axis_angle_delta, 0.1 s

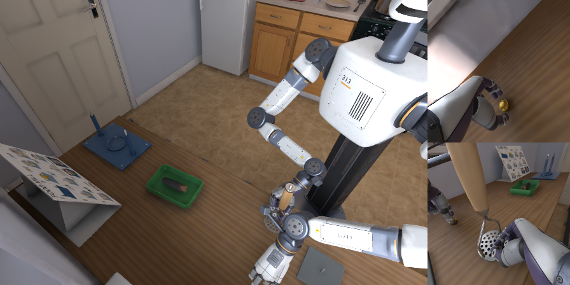R 424 113 14, 42 54 -73, 79 -61 0, 0, tips 19 36 122, 17 55 122, 7 43 73, -10 41 64, -21 39 58. L 593 241 32, 1 0 -100, -95 -31 -1, 43, tips 15 -18 124, 24 -75 125, 6 -75 125, -10 -40 66, -21 -39 59. Base. Camera 829 372 854, -31 -61 -73, -89 45 0

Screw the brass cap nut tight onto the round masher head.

right position: 0.0 -0.1 -1.0; rotation: -0.69 0.72 -0.07 1.0; gripper: 0.9; thumb: -0.4 -0.6 0.2; index: -0.2 0.9 0.3; middle: 0.0 0.0 -0.1; little: 0.0 0.0 0.0
left position: 0.1 0.0 -1.6; gripper: 4.3; thumb: 0.0 0.0 0.0; index: 0.0 0.1 0.0; middle: 0.0 0.0 0.0; ring: 0.0 0.0 0.0; little: 0.0 0.0 -0.1
